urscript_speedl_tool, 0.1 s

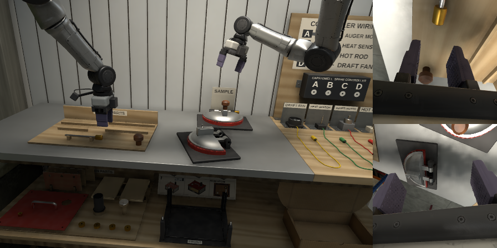R 197 145 1122, -26 96 -4, 87 26 42, 94. L -291 337 884, 0 100 0, 7 0 100, 40. Base. Camera 433, 2 35 94, 100 -5 0

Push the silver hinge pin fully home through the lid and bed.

speedl(in_tool([0.000, 0.000, 0.000, 0.00, 0.00, 0.00]), a=5) # right
rq_move(0) # right
speedl(in_tool([0.030, 0.002, 0.055, 0.00, 0.00, 0.00]), a=5) # left
rq_move(147) # left
set_base([0.000, 0.000, 0.00])
